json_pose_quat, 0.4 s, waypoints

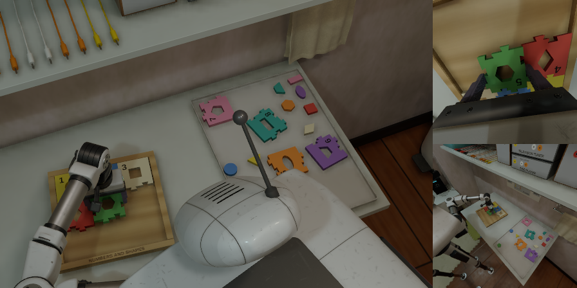R 649 45 48, 0 0 -100, 39 92 0, 84. Base. Camera -118 264 1426, 45 -34 -83, -60 -80 1
{"arm": {"position": [0.649, 0.045, 0.048], "rotation": [0.002, 0.199, 0.980, 0.001], "gripper": 0.084}, "base": [0.000, 0.000, 0.000]}

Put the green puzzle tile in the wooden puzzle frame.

{"arm": {"position": [0.650, 0.045, 0.040], "rotation": [-0.005, 0.203, 0.979, -0.004]}}
